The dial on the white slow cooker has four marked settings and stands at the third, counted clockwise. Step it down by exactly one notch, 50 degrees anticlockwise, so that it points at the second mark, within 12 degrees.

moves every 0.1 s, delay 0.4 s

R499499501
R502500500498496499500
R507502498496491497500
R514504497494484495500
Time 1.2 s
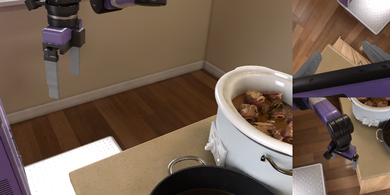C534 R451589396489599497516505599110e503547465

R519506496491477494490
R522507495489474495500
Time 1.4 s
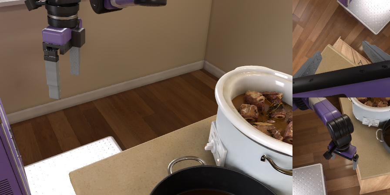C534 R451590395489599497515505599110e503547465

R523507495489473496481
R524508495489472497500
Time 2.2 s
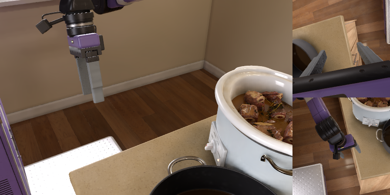C534 R469596391514594470450533580083e515543474

R530511496488473501492
R530511496488473501500
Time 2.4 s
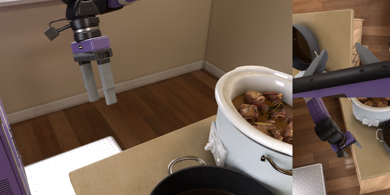C534 R476599390521591465434540564075e518543476

R531512496488473500492
R531512496487473499500
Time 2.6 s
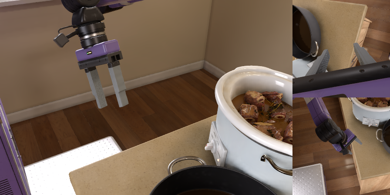C534 R482601389528588462422544545066e519544477

R531512496487473498491
R532513497487474497500
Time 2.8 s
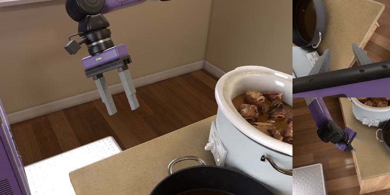C534 R487604388533586461416546529058e521545478

R532513497486474495492
R531513497485475492500
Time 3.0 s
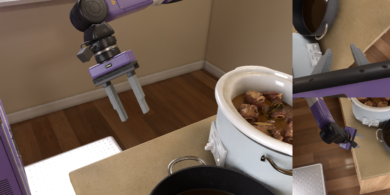C534 R496607386543581461412547501050e521547478

R530513498484476490500
R529511498484478487500
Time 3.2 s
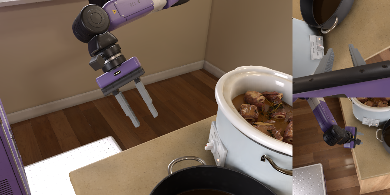C534 R502610386550578463414548483041e521549477

R527511498484480485500
R523509498485484484500e478513483
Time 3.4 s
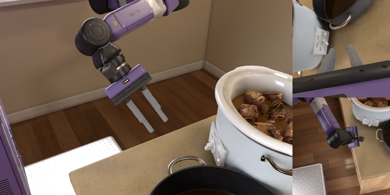C534 R509613385560573466421547461033e520552475

R518507499486488484500e476509483
R512503500489491486500e479506487
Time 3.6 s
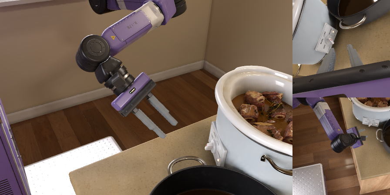C534 R518617384574561471437547438033e517556472

R507502500493494491500e483504490
R503500500496497495500
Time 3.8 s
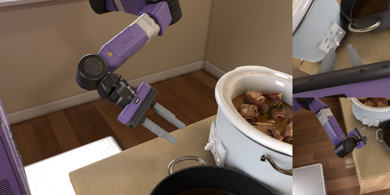C534 R524620383584549476453545424033e514561468

hold
R500499501
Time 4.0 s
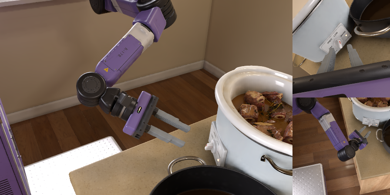C534 R528621383591536479464542416033e509563464

hold
hold
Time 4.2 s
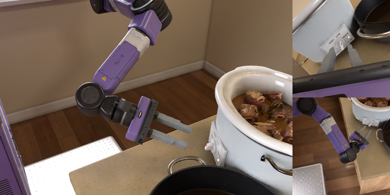C534 R529622383593531481469540414033e505564462

hold
hold
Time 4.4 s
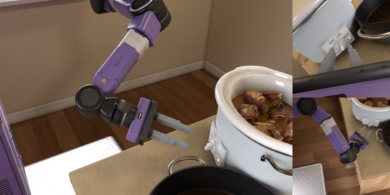C534 R529622383594529482471539413033e504564461

R499497502
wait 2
R501499501500500500492
R510504499
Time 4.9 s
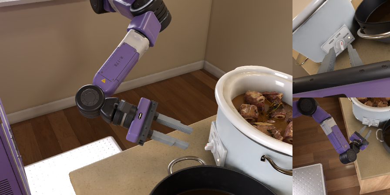C534 R529622383594529482471540413033e504564462

R520509497
R524509496501501499500
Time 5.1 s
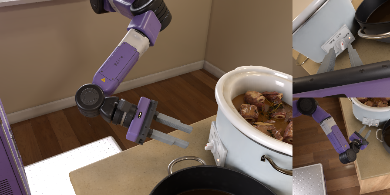C534 R529621383594529482471539413033e504564462

R522507496
R516505498
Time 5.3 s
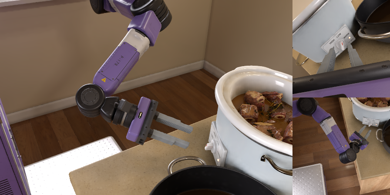C534 R529621383594529482471539413033e504564462

R511503499
hold
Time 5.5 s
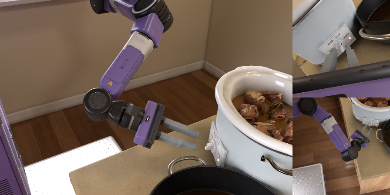C534 R535624382594529482471540413025e506566462

R501499500
hold
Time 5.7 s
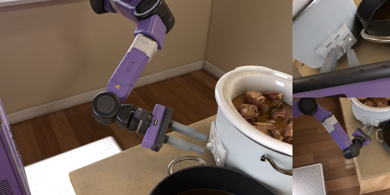C534 R539626381594529481470541414025e507567463

R499499501499500500482
hold
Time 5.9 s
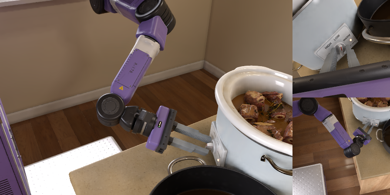C534 R542627381594529481470541414025e508568463

R500498501500500500500
hold
hold
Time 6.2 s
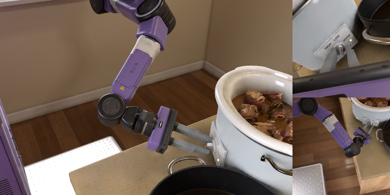C534 R542627381594529481470541414025e508568463

hold
R500498500495499501500
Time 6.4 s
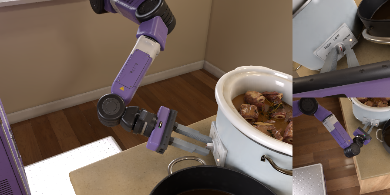C534 R542627381594529481470540413013e508568463

R500498500487497503500
R500498500478494505500
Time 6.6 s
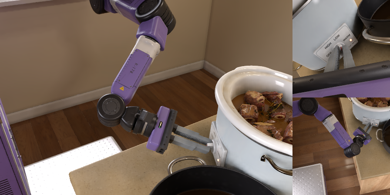C534 R542627381594529481470540413012e508568463

R500498500470491507500
R501498500466490507500e505506503
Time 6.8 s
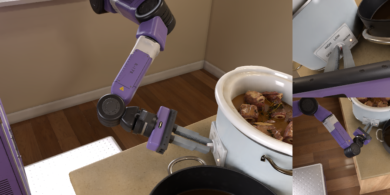C534 R542627381594529482471540413012e508569463

R501498500465490507504e502500501
R502498500469491506500
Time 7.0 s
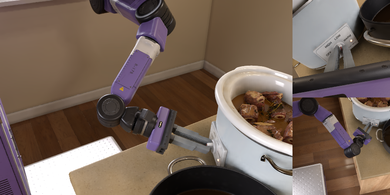C534 R542627381594529482473532409012e508569463

R502498500475493505500
R502498500484496503504
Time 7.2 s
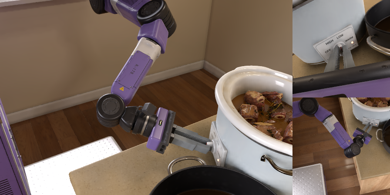C534 R542627381594529482478510403011e509571464

R502498500493499501500
hold
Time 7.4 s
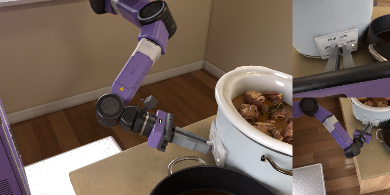C534 R542627381594529482486483402010e509572464

hold
hold
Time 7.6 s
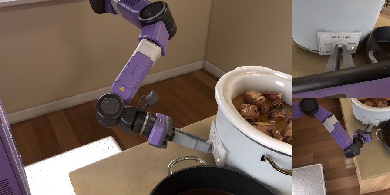C534 R542627381594529482493464407010e510573464

hold
R502498500500500500520
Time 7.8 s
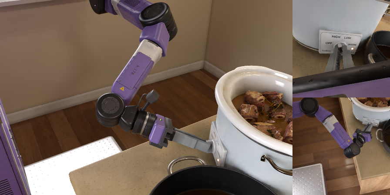C534 R542627381594529481495459409009e510574465

hold
hold
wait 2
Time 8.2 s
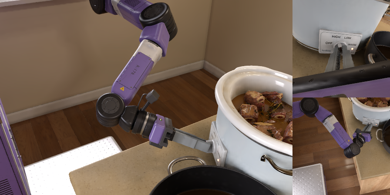C534 R542627381594529481495458409009e510574465

hold
hold
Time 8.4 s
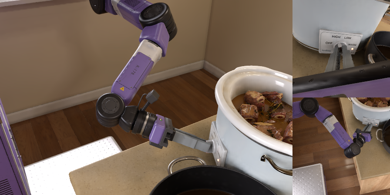C534 R542627381594529482496459409009e510574464

hold
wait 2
R495497502500501501510
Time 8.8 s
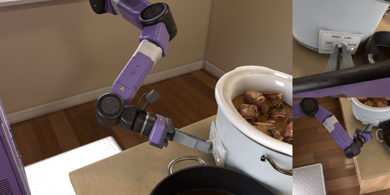C534 R542627381594529482496458409015e510574464

R487494504499502504500
R476489506498502509516
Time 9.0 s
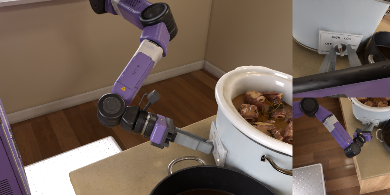C534 R542627381594529482495458409029e510574465

R466485507498503515500
R461479508498504517514
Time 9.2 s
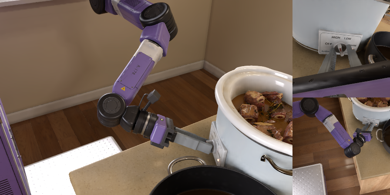C534 R542627381594529481495459409039e510574465

R460476509498505518500e513477512
R466478508498504516500e511481511
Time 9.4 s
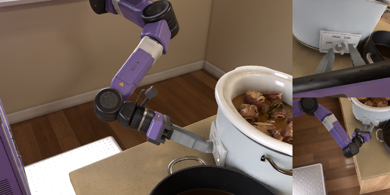C534 R538626382592533479495457410050e512572466

R476483506498502512500e507487508
R485489504499501508500e504492505
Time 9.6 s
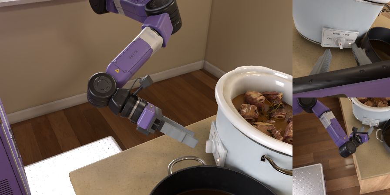C534 R530622383587544476498455411066e514568467

Re502498502
hold
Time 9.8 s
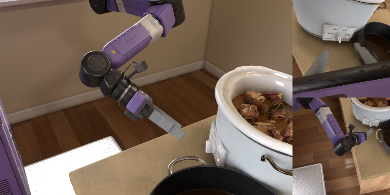C534 R522617385579554472500453411069e517563470

hold
R499498500
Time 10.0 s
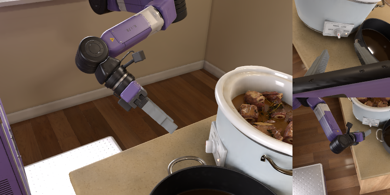C534 R517614386574560470503452412069e519560472

hold
hold
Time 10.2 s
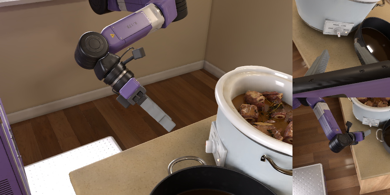C534 R517613386573561470504452412069e519560472

hold
hold
hold
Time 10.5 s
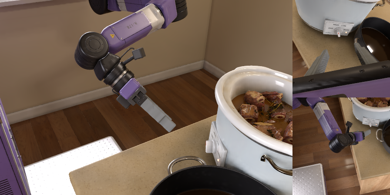C534 R517613386573561470504453412069e519560472

hold
hold
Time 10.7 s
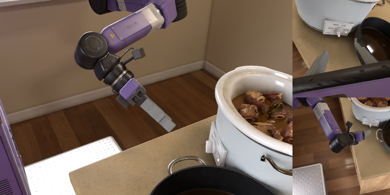C534 R517613386573561470504453412069e519560472

hold
hold
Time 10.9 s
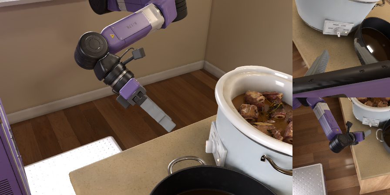C534 R517613386573561470504453412069e519560472

hold
hold
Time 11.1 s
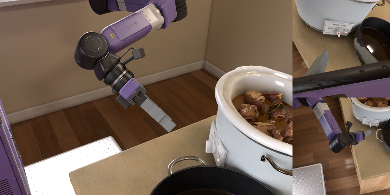C534 R517613386573561470504453412069e519560472

hold
hold
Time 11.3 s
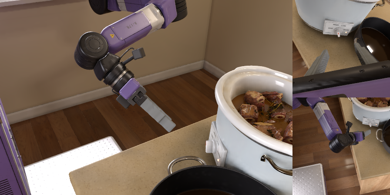C534 R517613386573561470504453412069e519560472

done
